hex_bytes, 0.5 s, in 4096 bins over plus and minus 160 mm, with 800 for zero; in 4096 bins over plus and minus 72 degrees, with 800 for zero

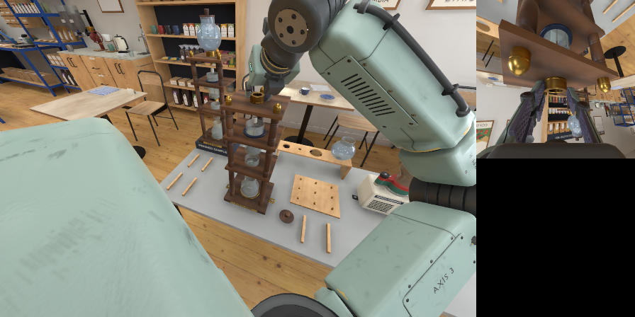R 54 149 437, -10 64 76, -99 0 -13, 39. Base. Head 48 42. Camera 614, 0 67 75, 100 0 0

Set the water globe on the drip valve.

8048018068008008008BD800800800800800
